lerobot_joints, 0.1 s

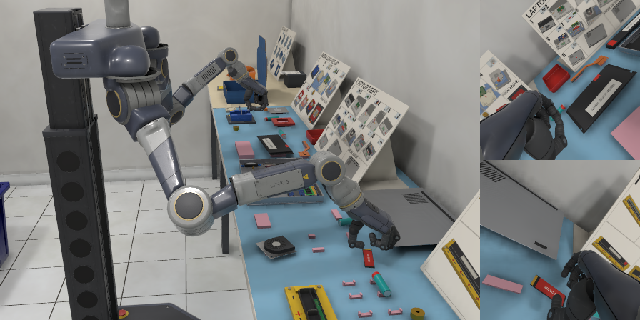R joints 53 52 -59 72 34 -66 16, 610 -386 24, 1 0 -100, 98 -22 0, 19, tips 17 23 106, 17 71 108, 6 43 74, -10 40 66, -21 39 59. L joints 76 52 -40 83 58 -90 -31, 460 502 113, 0 0 -100, -99 17 0, 0, tips 17 -41 106, 20 -50 107, 7 -45 63, -10 -43 56, -22 -42 51. Torso joints 529. Base. Camera 219 -1321 620, 9 93 -36, 100 -10 0
{"right_j1.pos": 53.5, "right_j2.pos": 51.8, "right_j3.pos": -58.5, "right_j4.pos": 72.3, "right_j5.pos": 33.5, "right_j6.pos": -65.6, "right_j7.pos": 16.4, "right_grip.pos": 20, "right_thumb_x.pos": 16.9, "right_thumb_y.pos": 22.9, "right_thumb_z.pos": 106.4, "right_index_x.pos": 16.7, "right_index_y.pos": 70.8, "right_index_z.pos": 107.9, "right_middle_x.pos": 5.7, "right_middle_y.pos": 43.4, "right_middle_z.pos": 74.5, "right_ring_x.pos": -9.7, "right_ring_y.pos": 40.2, "right_ring_z.pos": 65.6, "right_little_x.pos": -21.3, "right_little_y.pos": 38.8, "right_little_z.pos": 59.2, "left_j1.pos": 75.8, "left_j2.pos": 51.7, "left_j3.pos": -40.0, "left_j4.pos": 82.8, "left_j5.pos": 57.7, "left_j6.pos": -90.4, "left_j7.pos": -30.9, "left_grip.pos": 0, "left_thumb_x.pos": 17.2, "left_thumb_y.pos": -40.5, "left_thumb_z.pos": 105.9, "left_index_x.pos": 19.8, "left_index_y.pos": -49.9, "left_index_z.pos": 107.0, "left_middle_x.pos": 6.6, "left_middle_y.pos": -45.4, "left_middle_z.pos": 62.6, "left_ring_x.pos": -10.2, "left_ring_y.pos": -43.1, "left_ring_z.pos": 56.3, "left_little_x.pos": -22.0, "left_little_y.pos": -41.7, "left_little_z.pos": 50.9, "t1.pos": 529.5, "forward.pos": 0.0, "left.pos": 0.0, "turn_left.pos": 0.0}

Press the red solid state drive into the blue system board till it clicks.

{"right_j1.pos": 53.1, "right_j2.pos": 49.7, "right_j3.pos": -59.1, "right_j4.pos": 72.1, "right_j5.pos": 30.4, "right_j6.pos": -64.4, "right_j7.pos": 19.1, "right_grip.pos": 21, "right_thumb_x.pos": 16.8, "right_thumb_y.pos": 23.5, "right_thumb_z.pos": 106.2, "right_index_x.pos": 16.6, "right_index_y.pos": 71.1, "right_index_z.pos": 107.4, "right_middle_x.pos": 5.7, "right_middle_y.pos": 43.5, "right_middle_z.pos": 74.6, "right_ring_x.pos": -9.8, "right_ring_y.pos": 40.2, "right_ring_z.pos": 65.7, "right_little_x.pos": -21.0, "right_little_y.pos": 38.8, "right_little_z.pos": 59.2, "left_j1.pos": 75.8, "left_j2.pos": 51.7, "left_j3.pos": -40.0, "left_j4.pos": 82.8, "left_j5.pos": 57.7, "left_j6.pos": -90.4, "left_j7.pos": -30.9, "left_grip.pos": 0, "left_thumb_x.pos": 20.4, "left_thumb_y.pos": -56.4, "left_thumb_z.pos": 94.9, "left_index_x.pos": 22.4, "left_index_y.pos": -35.5, "left_index_z.pos": 96.2, "left_middle_x.pos": 6.6, "left_middle_y.pos": -45.4, "left_middle_z.pos": 62.6, "left_ring_x.pos": -10.3, "left_ring_y.pos": -43.2, "left_ring_z.pos": 56.1, "left_little_x.pos": -21.4, "left_little_y.pos": -41.8, "left_little_z.pos": 51.5, "t1.pos": 529.5, "forward.pos": 0.0, "left.pos": 0.0, "turn_left.pos": 0.0}
